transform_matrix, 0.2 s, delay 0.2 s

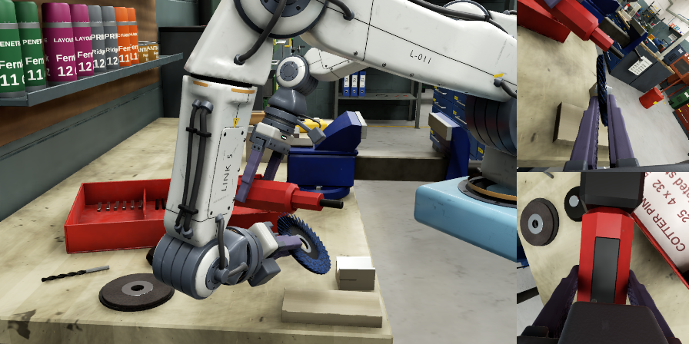R 752 287 119, 1 41 -91, 43 -83 -37, 55. L 512 358 124, 48 -83 -28, -50 -52 69, 9. Camera -110 771 444, 83 -48 -27, -50 -86 0
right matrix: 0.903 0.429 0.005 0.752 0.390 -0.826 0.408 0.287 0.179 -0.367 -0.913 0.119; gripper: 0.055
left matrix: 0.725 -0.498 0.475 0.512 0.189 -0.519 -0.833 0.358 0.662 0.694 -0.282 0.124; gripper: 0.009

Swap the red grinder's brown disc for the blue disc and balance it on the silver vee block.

right matrix: 0.903 0.430 0.008 0.752 0.389 -0.824 0.411 0.287 0.184 -0.368 -0.911 0.123; gripper: 0.045
left matrix: 0.596 -0.694 0.404 0.508 -0.108 -0.567 -0.816 0.312 0.796 0.442 -0.413 0.151; gripper: 0.000
